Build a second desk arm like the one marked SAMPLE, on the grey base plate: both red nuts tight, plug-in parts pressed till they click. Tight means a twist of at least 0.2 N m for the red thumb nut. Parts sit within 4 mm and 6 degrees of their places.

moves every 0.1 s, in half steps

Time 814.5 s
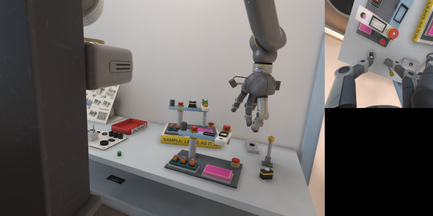C513 R581555419499600507501493600030t500472675i530624657m500526678r470622659e523411381

R580570457502478498500r500503497
R558590470502482498500
R535602482502486498500
R517592491500492498500
R506570499
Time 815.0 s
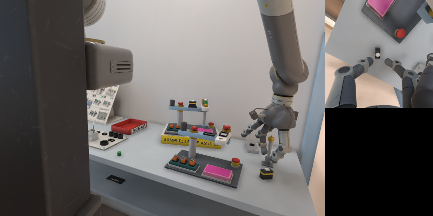C513 R593578412498600507488493599030t500472675i530625657m500526678r470622659e538433377

R500542502
R498520502502500498500
R498508500
hold
hold
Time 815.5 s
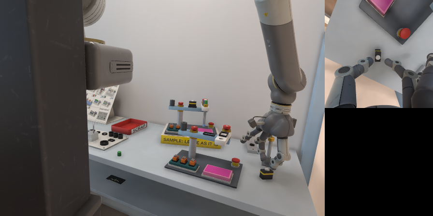C513 R593584412499600508488492599030t500472675i530625657m500526678r470622659e540438377

hold
hold
R500520502
R500538502500498500500
R500542502
R500534500t500502500m500497500r500503498
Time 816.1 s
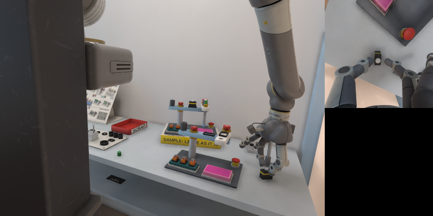C513 R594591413499600508487492599030t500472675i530625657m500526678r470622659e541443378

R498526498500500498500i500499501m500495499r500502498
R500518500i500501500m500498500r500502498
R502508500t500504499i500498502m500494498r500499500
Rt500500501i500499500m500501501r500501499
Rt500503500i500498501m500495499r500499501
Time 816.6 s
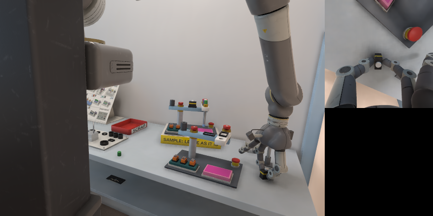C513 R593595413499600507487493599022t500475675i530622659m500521677r470623658e542446379

Rt500501501i500503498m500500501r500502499
Rt500504501m500497501
Rt500504500m500497501
Rt500505500m500496500
Rt500501500m500495500
